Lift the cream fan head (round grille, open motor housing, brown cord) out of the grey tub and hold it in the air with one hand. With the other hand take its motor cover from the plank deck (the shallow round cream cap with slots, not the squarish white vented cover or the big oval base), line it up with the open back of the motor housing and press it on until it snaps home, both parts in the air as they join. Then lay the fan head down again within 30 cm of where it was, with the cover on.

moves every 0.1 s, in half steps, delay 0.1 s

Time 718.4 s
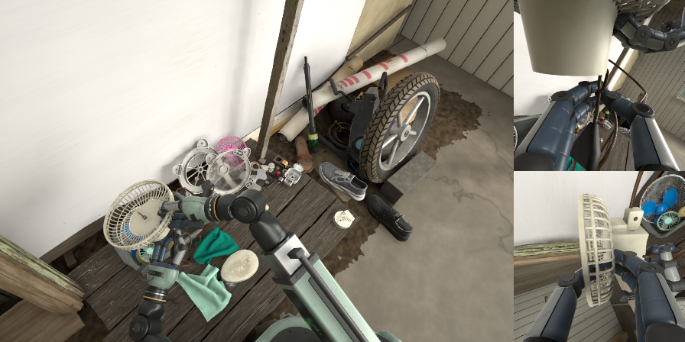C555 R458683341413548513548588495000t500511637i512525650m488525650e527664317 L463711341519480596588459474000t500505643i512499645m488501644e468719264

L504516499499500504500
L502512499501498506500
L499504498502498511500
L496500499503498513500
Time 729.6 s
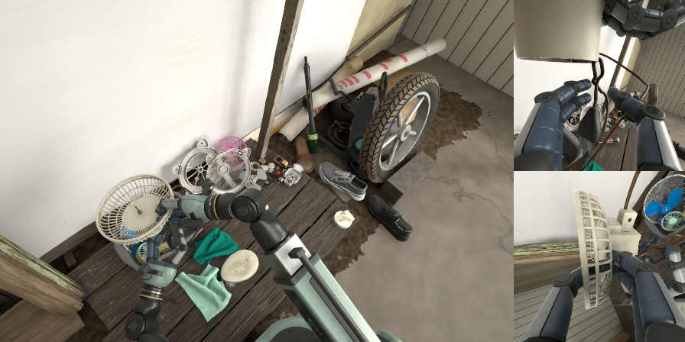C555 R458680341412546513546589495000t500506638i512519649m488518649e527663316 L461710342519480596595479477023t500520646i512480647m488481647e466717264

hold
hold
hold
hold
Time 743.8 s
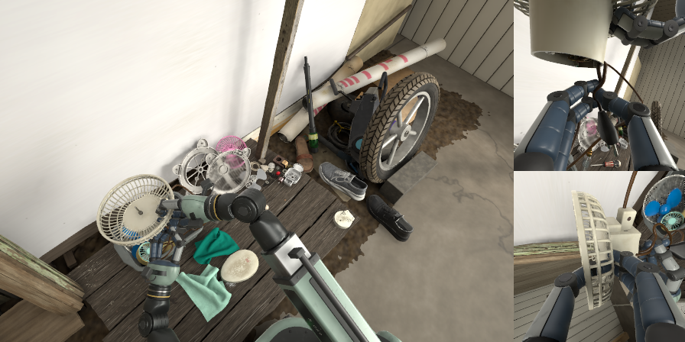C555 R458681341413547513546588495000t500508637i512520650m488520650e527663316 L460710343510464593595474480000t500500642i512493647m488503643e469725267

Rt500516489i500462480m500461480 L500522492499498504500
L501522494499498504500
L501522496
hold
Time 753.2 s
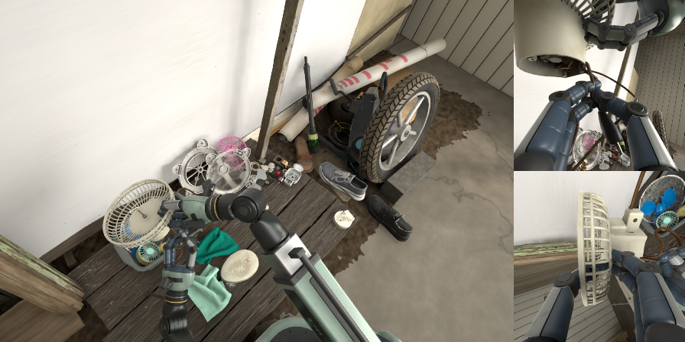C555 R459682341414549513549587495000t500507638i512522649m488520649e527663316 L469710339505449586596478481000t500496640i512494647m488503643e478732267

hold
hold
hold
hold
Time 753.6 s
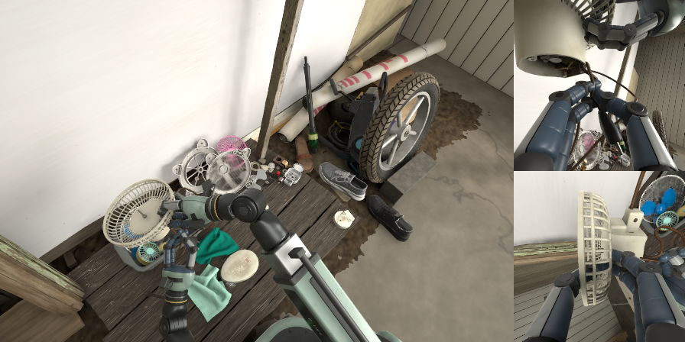C555 R459682341414549513549587495000t500507638i512522649m488520649e527663316 L469710339505450586596478481000t500496640i512494647m488503643e478732267

hold
hold
hold
hold
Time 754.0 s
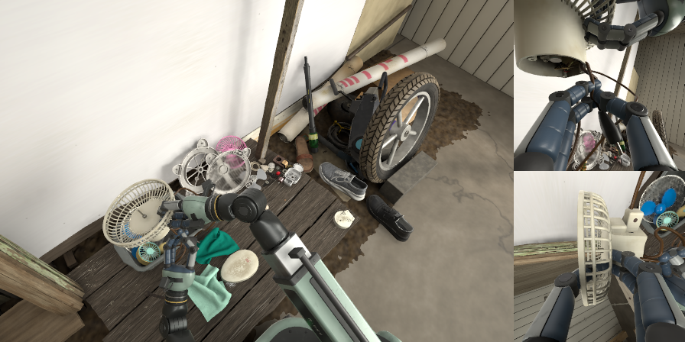C555 R459682341414549513549587495000t500507638i512522649m488520649e527663316 L469710339505450586596478481000t500496640i512494647m488503643e478732267

hold
hold
hold
hold
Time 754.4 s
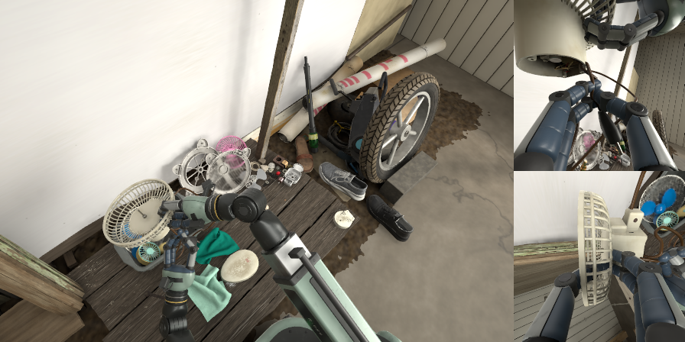C555 R459682341414549513549587495000t500508638i512522649m488521649e527663316 L469710339505450586596478481000t500496640i512494647m488503643e478732267

hold
hold
hold
L505514497
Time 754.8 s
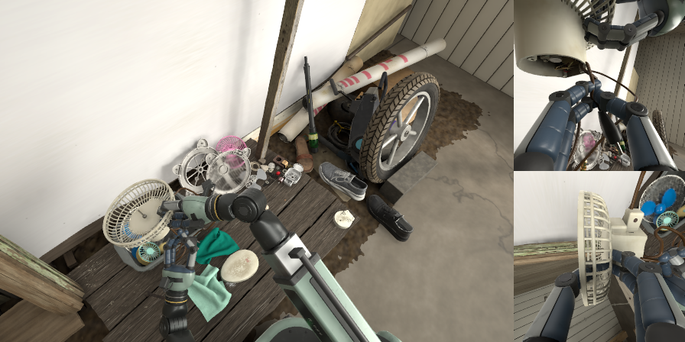C555 R459682341414549513549587495000t500507638i512522649m488521649e527663316 L469710339505450586596478481000t500496640i512494647m488503643e478732267

L500516498
L496518499
L492520500
L490522500
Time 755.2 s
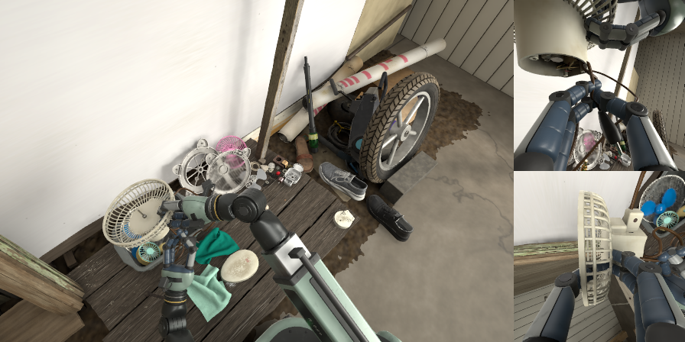C555 R459682341414549513549587495000t500507638i512522649m488521649e527663316 L468711340505449586596478481000t500496640i512495647m488503643e477733268

L488524499
L486524499
L484524500
L484524500
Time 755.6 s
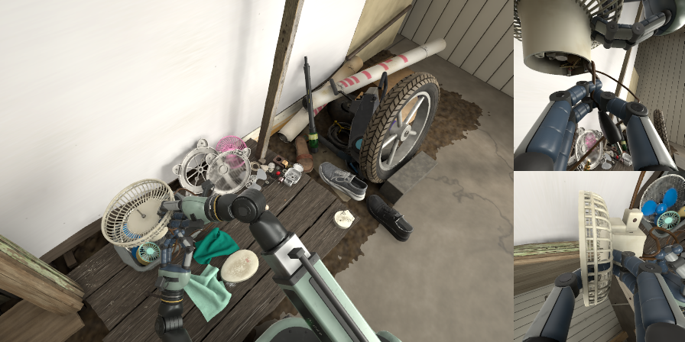C555 R458683341413548513548588495000t500508639i512522650m488521649e527664316 L465712340506449586596479481000t500497640i512496646m488503643e475734268

L482524500i500526483
L482524500
Rt500516487 L481524502
L479522501t500477482
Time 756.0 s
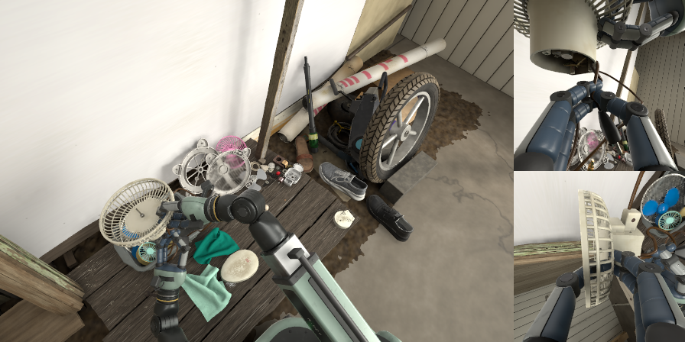C555 R458683341413547513547588495000t500508638i512522650m488521649e527664316 L462713341506449586596479481000t500497641i512497646m488503643e472735269

L479524501
L477524501
L477524501
L475524500
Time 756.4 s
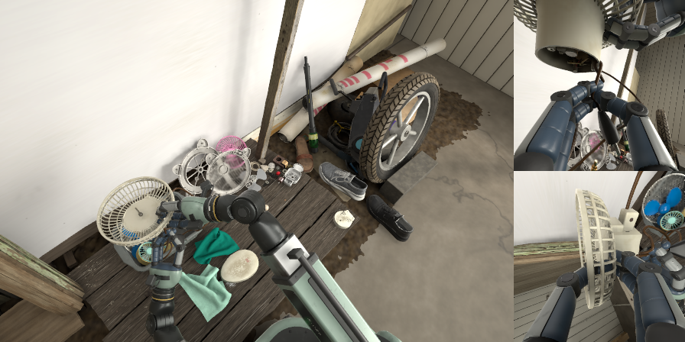C555 R457683341412546513546589495000t500510638i512522650m488521650e527664316 L459713342506449586596479481000t500497641i512498646m488503642e469735270

L475524500
L478524499
L482524500
hold
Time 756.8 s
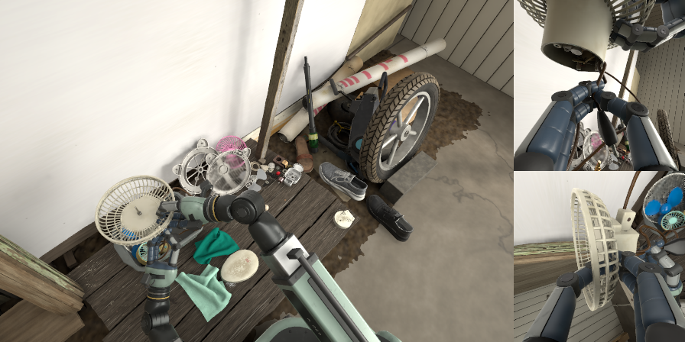C555 R457683341412546513546589495000t500511637i512523650m488522650e527665316 L456713342506449586596479481000t500497641i512499646m488504642e467735271

hold
L491524496
Rt500513489
hold
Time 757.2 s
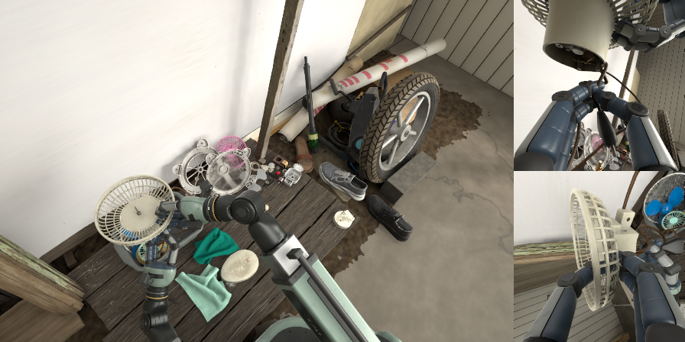C555 R457683341412546513546589495000t500510637i512523650m488522650e527665316 L456713342506449586596479481000t500497641i512499646m488504642e466735271

hold
hold
hold
Rm500459479
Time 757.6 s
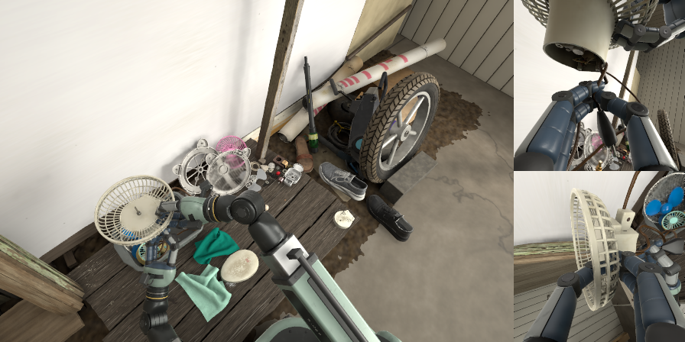C555 R457683341412546513546589495000t500511637i512523650m488522650e527665316 L456713342506449586596479481000t500497641i512499646m488504642e466735271

hold
L493520496
L493514496
L495506497
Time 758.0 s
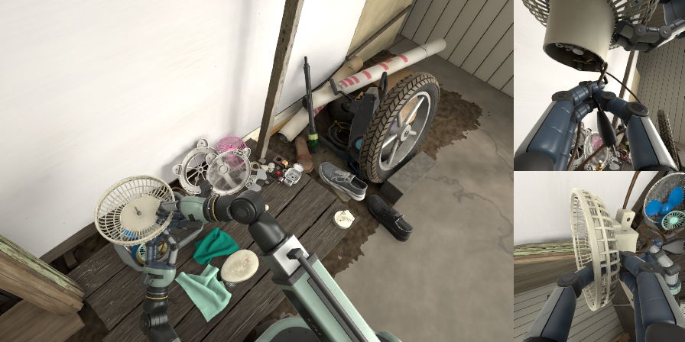C555 R457683341412546513546589495000t500511637i512523650m488522650e527664316 L456713342506449586596479481000t500497641i512499646m488504642e466735271

L495500497
L493496494
L491494494
L487494493
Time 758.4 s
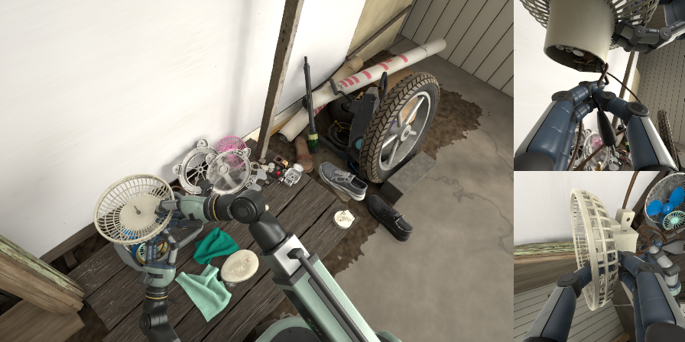C555 R457681341412545513545589495000t500509638i512522650m488521650e527663316 L456711342506450586596479481000t500497641i512499645m488504642e467733270

Rt500515488 L485496494
L487500495
hold
L495504497
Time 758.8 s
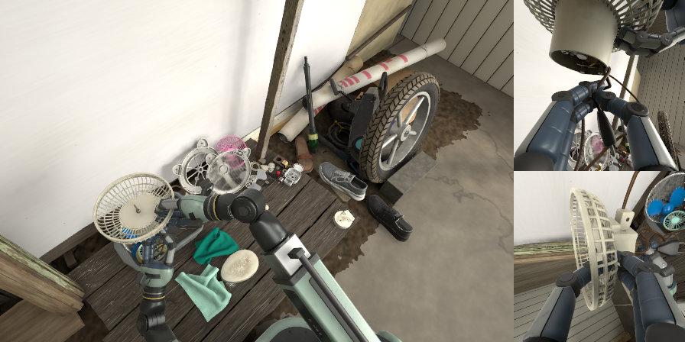C555 R457680341412545513545589495000t500509638i512521650m488520650e527663316 L454709341505450586596478481000t500497641i512499645m488504642e466732270

hold
hold
hold
hold
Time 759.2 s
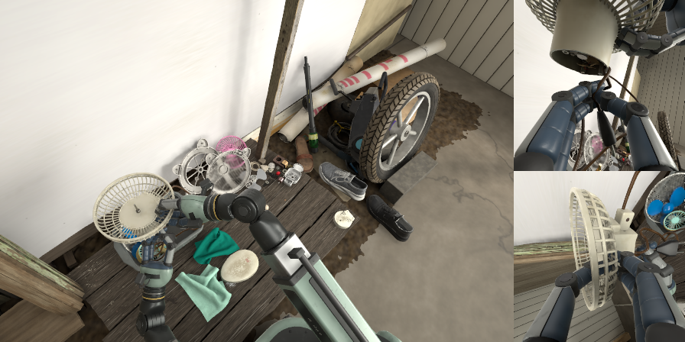C555 R457680341412545513545589495000t500509637i512521650m488520650e527663316 L454709341505450586596478481000t500497641i512499645m488504642e466732270

hold
Ri500462480m500463480
hold
hold
